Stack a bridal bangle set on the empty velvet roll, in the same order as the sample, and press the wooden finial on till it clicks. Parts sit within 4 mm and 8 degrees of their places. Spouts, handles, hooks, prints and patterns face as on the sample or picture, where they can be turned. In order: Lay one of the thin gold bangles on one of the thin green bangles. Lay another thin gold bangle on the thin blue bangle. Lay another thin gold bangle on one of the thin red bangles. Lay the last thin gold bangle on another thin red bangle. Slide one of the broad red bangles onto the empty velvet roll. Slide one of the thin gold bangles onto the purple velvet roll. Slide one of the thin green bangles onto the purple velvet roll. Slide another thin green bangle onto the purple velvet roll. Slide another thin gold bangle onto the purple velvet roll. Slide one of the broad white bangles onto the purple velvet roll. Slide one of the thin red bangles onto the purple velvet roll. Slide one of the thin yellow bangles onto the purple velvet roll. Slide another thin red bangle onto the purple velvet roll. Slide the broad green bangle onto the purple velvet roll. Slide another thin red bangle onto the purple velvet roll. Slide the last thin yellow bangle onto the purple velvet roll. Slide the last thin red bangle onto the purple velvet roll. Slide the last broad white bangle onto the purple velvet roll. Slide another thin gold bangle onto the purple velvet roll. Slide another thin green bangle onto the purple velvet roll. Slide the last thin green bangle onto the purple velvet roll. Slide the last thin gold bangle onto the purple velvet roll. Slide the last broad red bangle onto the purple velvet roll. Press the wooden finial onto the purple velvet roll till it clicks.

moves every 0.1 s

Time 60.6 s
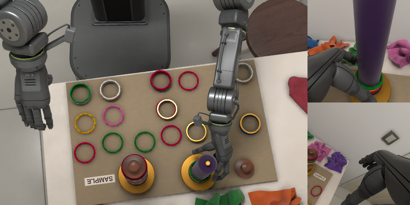C576 R452725308500600500501500400081t513490603i518589604m503590605r489590602l476588586e389678375 L544825289453578459440506580081t513508604i520414606m506411605r491465552l481466547e560781399

L520496527500501500500r500500502l500500501
L507496535500502500500t499500500l500500501
L493495543500504500500l500500501
L477496543500506500500r500500501
L464499538500507500500l501500501
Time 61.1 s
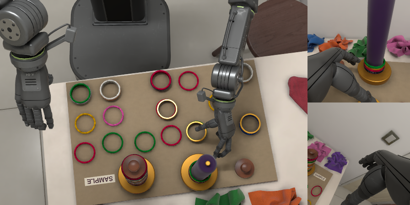C576 R452725308500600500501500400081t513490603i518589604m503590605r489590602l476588586e389678375 L543823305451578461444506583081t513508604i520416606m505413605r491465554l481466548e568782414

L451503525500508501500r500501501
L444507512500508501500
L440509500500509500500l500501501
L438510494500510500500r500501501e472512481
L438511492500509500500e471510478
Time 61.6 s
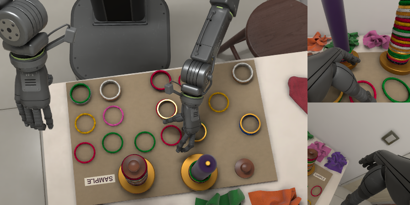C576 R452725308500600500501500400081t513490603i518589604m503590605r489590602l476588586e389678375 L517827309446578468456506589081t513508604i520416606m505413605r491466555l482467550e559788415

L440513493500508500500
L450516495500506500500
L463518497500505500500
L479513499
hold
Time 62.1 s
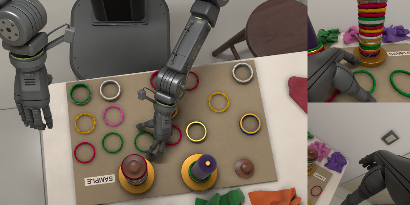C576 R452725308500600500501500400081t513490603i518589604m503590605r489590602l476588586e389678375 L499834307444578473463506593081t512508604i520416606m505413605r491467556l482467550e547792409

hold
L500500501
hold
L500501501t500496500i500499499m500504500
L500506501t500490500i500505499m500509500
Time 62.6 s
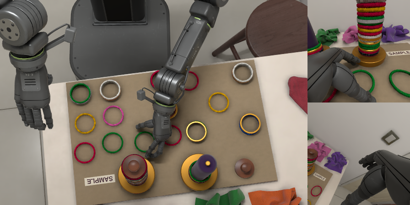C576 R452725308500600500501500400081t513490603i518589604m503590605r489590602l476588586e389678375 L499834307444578472463506593077t513506604i520417606m505415605r491467556l482467550e547792408

L501511501t500487500i500508499m500513500
L501508501t500488500m500513500
L500501501t500494500i500508499m500505500
L500500501500500500500t499498500i500505500m500501500
Lt499496500i500501500m500502500l501500500
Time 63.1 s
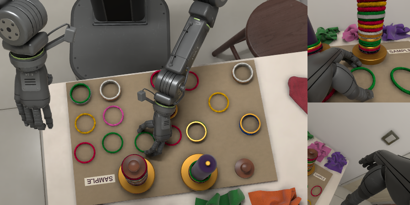C576 R452725308500600500501500400081t513490603i518589604m503590605r489590602l476588586e389678375 L499837307444578472463506593058t513496604i520428605m506423605r491467556l482467550e546792408

Lt500492500i500500501m500504500r500500498l501500499
Ll501500498
Lt499492500i500501500m499505500r500500497
L499499501l500500498
L499498501
L500494501m500505500r500500498l500500498
L502483499
L505469497500499500500
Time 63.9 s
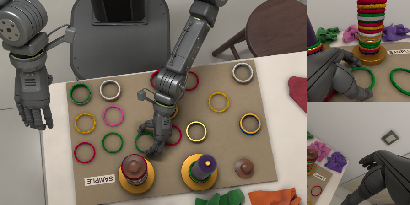C576 R452725308500600500501500400081t513490603i518589604m503590605r489590602l476588586e389678375 L499835306444578472463506593056t513494604i520429605m505423605r492467551l482467546e547792408

L511455493500497500500
L517446489500496500500t500494500m500506500r500499499l500499499
L520441488499495501500e516487487
L521439487499494500500e516486484
L521439488500493500500e513486483
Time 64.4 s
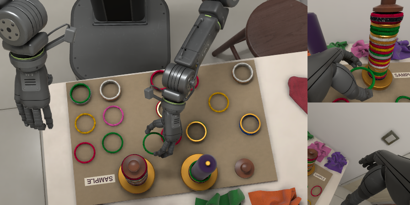C576 R452725308500600500501500400081t513490603i518589604m503590605r489590602l476588586e389677375 L507811302445578468457506590056t513494604i520429605m505423605r492466550l482466545e553788405

L522439488500492500500r500499499e511486480
L524440488500492500500
L526442487500493500500
L531447485500493500500
L536453483500493500500
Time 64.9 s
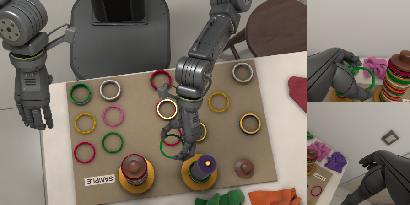C576 R452725308500600500501500400081t513490603i518589604m503590605r489590602l476588586e389678375 L518785295450578463447506584056t513494604i520429605m505423605r492465549l482466545e558780396

L540468481499494500500
L541483480499495500500
L539498481500496500500
L534507483
L523508489
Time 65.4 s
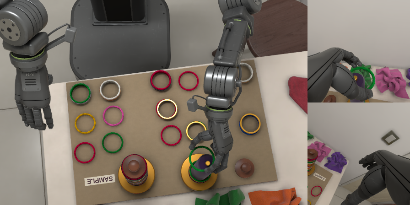C576 R452725308500600500501500400081t513490603i518589604m503590605r489590602l476588586e389678375 L536778286452578459441505580056t513494604i520429605m505423605r492465549l482466545e562774391

hold
hold
hold
hold
hold
L499502501
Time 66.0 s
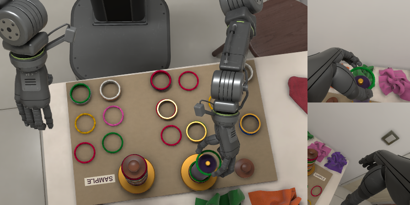C576 R452725308500600500501500400081t513490603i518589604m503590605r489590602l476588586e389678375 L539780284452578459440506580056t513494604i520429605m505423605r492465549l482466545e563774391

L498505501
L498510501
L498515501
L499520501t501494500
L500523501
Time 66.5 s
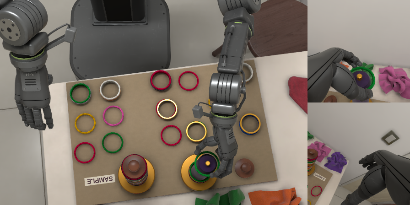C576 R452725308500600500501500400081t513490603i518589604m503590605r489590602l476588586e389678375 L538785284452578459440506580056t513494604i520429605m505423605r492465549l482466545e562776392

L500529501e497506506
L499536502e496508507
L499541501e493509507
L500542501e491510506
L499542501e490509504
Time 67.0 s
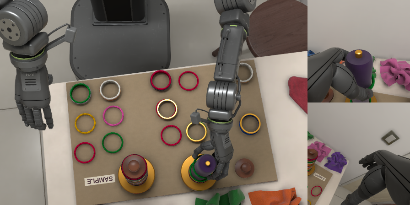C576 R452725308500600500501500400081t513490603i518589604m503590605r489590602l476588586e389678375 L538801284452578459440506580056t514494604i520429605m505423605r492465549l482466545e560779395

L499542501e489508503
L499542501e488507501
L499541501e488506500
L500536501
L499529501
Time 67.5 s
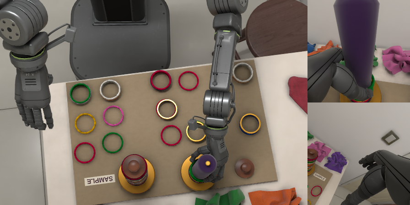C576 R452725308500600500501500400081t513490603i518589604m503590605r489590602l476588586e389678375 L538820284452578459440506580056t514494604i520429605m505423605r492465549l482466545e555782396

L499517501
L499507501
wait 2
Lt500497500m500503500
L500499501t500501500m499500500
Li500499500m500499500
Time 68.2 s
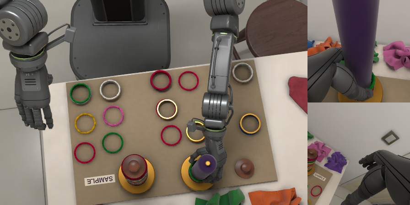C576 R452725308500600500501500400081t513490603i518589604m503590605r489590602l476588586e389678375 L538825284452578459440506580058t514495604i520429605m505422605r492465549l482466545e554783396

L500498501t500502500i500498500m500498500
L500497501t500502500i500497500m500498500
L500496502t500503500i500496500m500497500
L502495503t500509500i500490500m500492500r500500502l500500501
L504495506t499511499i500490500m500490500r500500503l500501503
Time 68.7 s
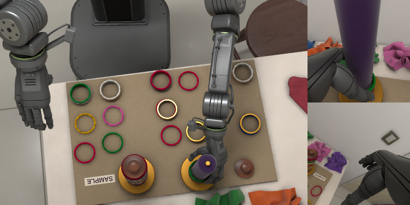C576 R452725308500600500501500400081t513490603i518589604m503590605r489590602l476588586e389678375 L539823285452578459440506580072t514502604i520420606m505416605r492465550l482466545e554783396

L512496512i500492500m500493500r500500503
L519497518t499504500i500495500m500499500r500500503l501501503
L523497523
L521497527499502500500
L512496535499507500500r500500501l500500501
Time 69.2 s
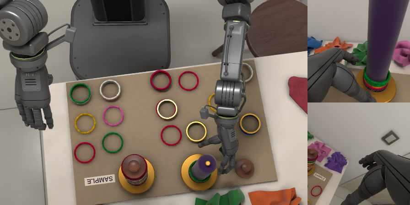C576 R452725308500600500501500400081t513490603i518589604m503590605r489590602l476588586e389678375 L547822293452578459441506581081t512508604i520415606m505412605r492465554l482467549e562783404

L501496542500513500500l500500501
L490498543500517500500r500501501
L482502540500520500500e533478519
L476505533500521500500
L474507527501522500500
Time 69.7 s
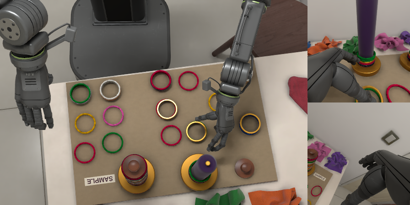C576 R452725308500600500501500400081t513490603i518589604m503590605r489590602l476588586e389678375 L541823311443578473465507594081t512508604i520415606m505412605r492466555l482467550e576776416

L473508522501522501500
L474508520501521501500
L475507519500521500500
L475506518500521500500
L474505518500521500500
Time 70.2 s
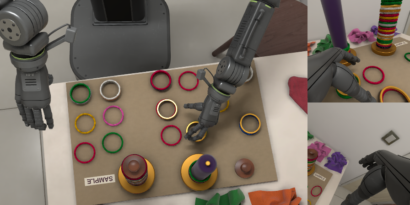C576 R452725308500600500501500400081t513490603i518589604m503590605r489590602l476588586e389678375 L530827320438578493497506600081t512508604i520415606m505412605r492466555l482467550e582768412

L473504519500521500500
L472505520500521500500
L472507521500520500500
L474511519500517500500
L479514516500513500500
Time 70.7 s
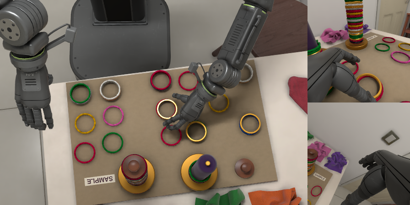C576 R452725308500600500501500400081t513490603i518589604m503590605r489590602l476588586e389678375 L518831329439578512527506596081t512508604i520415606m505412605r492466555l482467550e578771411

L486511510
hold
hold
hold
L500506502t500496501i500500499m500503500
L501511502t500490501i500506500m500508500
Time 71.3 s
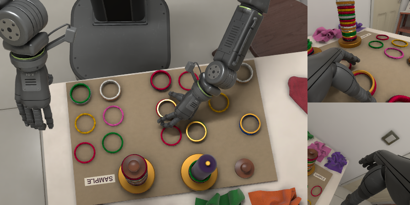C576 R452725308500600500501500400081t513490603i518589604m503590605r489590602l476588586e389678375 L516833331439578515531506595081t512508604i520416606m505413605r492466555l482467550e576774410

Lt500487500i500509499m500512500
L500503501t500490500i500506499m500512500
Lt500492499m500510500
Lt500500499i500505499m500500499
Lt500495500i500498500m500501500
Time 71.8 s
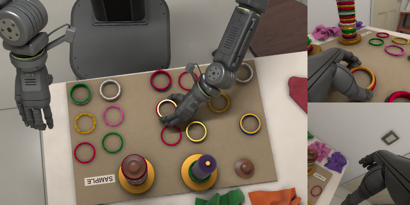C576 R452725308500600500501500400081t513490603i518589604m503590605r489590602l476588586e389678375 L516836331439578515531506595058t513496604i520426606m505425605r492466555l482467550e575775411

Lt500493500i500498500m500502500r500500498l500500498
Lm500503500
Lt500494500i500502500m500506500r500500497
Li500502500l501500498
Lr500500498
L499497501r500500498l500499498
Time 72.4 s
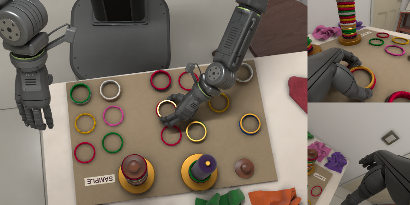C576 R452725308500600500501500400081t513490603i518589604m503590605r489590602l476588586e389678375 L516836331439578515531506595056t513494604i520426606m506424605r492466552l482467547e575775411

L500493501
L501483498500499500500
L504471494500497500500e513484496
L508459486500491501500t500494500m500506499r500499499e519476494
L514451479500485501500e521471494
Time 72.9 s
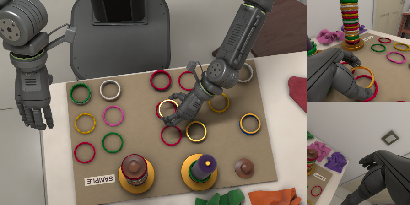C576 R452725308500600500501500400081t513490603i518589604m503590605r489590602l476588586e389678375 L517827329438578512526506596056t513494604i520426606m505424605r492466550l482466546e580770410

L516448476500481500500e520471496
L517449477500479500500
L516451479500478500500
L516453480500478501500
L516454480499478501500
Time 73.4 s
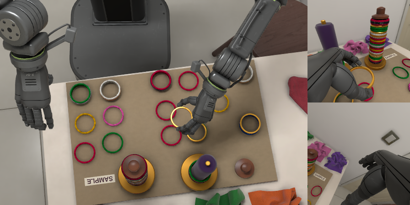C576 R452725308500600500501500400081t513490603i518589604m503590605r489590602l476588586e389678375 L525805317438578492495506600056t513494604i520426606m505425605r492465550l482466546e587759409

L516455480499477501500
L515455479500477500500
L515455477500478500500
L515456471500478500500
L515460466499479500500
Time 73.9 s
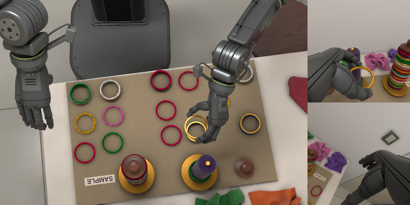C576 R452725308500600500501500400081t513490603i518589604m503590605r489590602l476588586e389678375 L533784306444578472462506592056t513494604i520426606m505425605r492465550l482466546e585760406

L512472461500481500500
L509485458500484500500
L507500458500488500500
L506509463500492499500
L504510477499496499500
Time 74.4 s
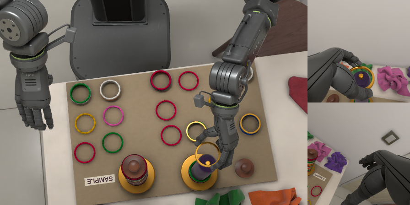C576 R452725308500600500501500400081t513490603i518589604m503590605r489590602l476588586e389678375 L538779287452578460441506581056t513494604i520426606m505425605r492465550l482466546e575763392

L501506490
hold
L499500501500500500500
hold
hold
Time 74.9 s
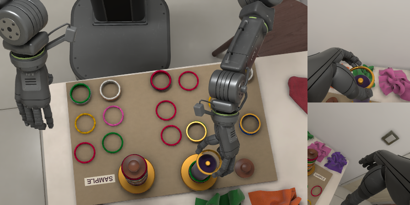C576 R452725308500600500501500400081t513490603i518589604m503590605r489590602l476588586e389678375 L539780284453578459440506580056t513494604i520426606m505425605r492465550l482466546e573764391

L498502500
L498505500
L498510501
L499514501
L499518501
